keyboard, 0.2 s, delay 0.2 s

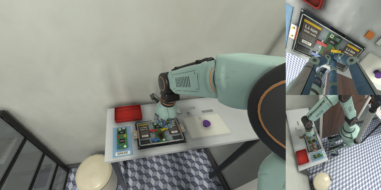R 99 527 361, 0 100 -1, 99 0 15, 0, tips 0 -7 147, 7 4 147, -7 4 146. Base. Camera 1390, 0 68 73, 100 0 0

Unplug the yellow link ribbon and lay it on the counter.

> a1 f3 q3 thumb 0 -2 1 index 3 2 1 middle -3 1 1
